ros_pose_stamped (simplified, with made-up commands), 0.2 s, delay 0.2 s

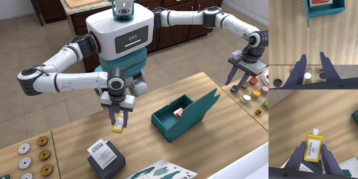R 418 -267 121, 7 -8 -99, 74 67 0, 45. L 599 267 187, 0 0 -100, -100 2 0, 40. Base. Camera 802 -448 826, -54 37 -75, 58 82 -1
right_pose: {position: {x: 0.4181, y: -0.2674, z: 0.1208}, orientation: {x: 0.403, y: 0.914, z: -0.023, w: 0.047}}
right_gripper: {position: 0.0455}
left_pose: {position: {x: 0.5993, y: 0.2672, z: 0.1865}, orientation: {x: -0.700, y: 0.714, z: 0.001, w: 0.000}}
left_gripper: {position: 0.0400}
base: {forward: 0.0000, left: 0.0000, turn_left: 0.000}

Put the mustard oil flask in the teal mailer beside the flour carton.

right_pose: {position: {x: 0.4585, y: -0.1805, z: 0.1207}, orientation: {x: 0.265, y: 0.963, z: -0.013, w: 0.050}}
right_gripper: {position: 0.0415}
left_pose: {position: {x: 0.5993, y: 0.2670, z: 0.1867}, orientation: {x: -0.700, y: 0.714, z: 0.001, w: 0.000}}
base: {forward: 0.0000, left: -0.0001, turn_left: 0.000}
